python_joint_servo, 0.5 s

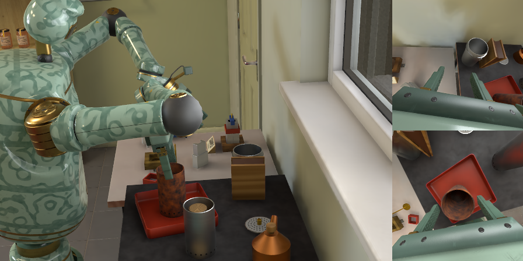R joints 113 33 -103 132 -126 101 -93, 385 -117 146, 15 -6 -99, -33 -94 0, 89. L joints 123 37 -118 126 -149 60 -114, 530 78 186, 62 -32 -71, -46 -89 0, 61. Torso joints 258. Base. Camera 90 -1549 885, 23 89 -40, 96 -27 -5
right.servo_j([1.973, 0.581, -1.790, 2.309, -2.196, 1.755, -1.620])
right.gripper.move(0.089)
left.servo_j([2.144, 0.643, -2.067, 2.197, -2.599, 1.040, -1.985])
left.gripper.move(0.061)
torso.move(0.258)
base.move(0.000, 0.000, 0.000)

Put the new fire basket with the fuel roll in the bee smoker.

right.servo_j([2.101, 0.778, -1.739, 2.345, -2.081, 1.828, -1.829])
left.servo_j([2.149, 0.644, -2.065, 2.199, -2.594, 1.042, -1.987])
torso.move(0.257)
